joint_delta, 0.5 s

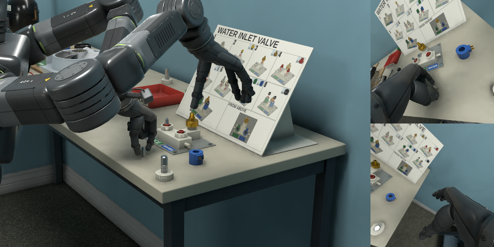R joints 119 53 -84 102 -91 76 -151, 533 -205 201, 0 0 -100, 92 38 0, 96, tips 15 -12 123, 21 106 124, 4 106 125, -13 107 122, -28 104 102. L joints 122 0 -110 113 89 -96 153, 388 -5 24, 0 0 -100, -71 -71 0, 12, tips 15 -28 124, 15 -66 125, 6 -43 74, -10 -40 66, -21 -39 60. Torso joints 197. Camera 261 -1452 564, 15 94 -31, 99 -16 1

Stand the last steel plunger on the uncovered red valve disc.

L500500500500500500500489t500492500i500508500m500500500r500500500l500500500
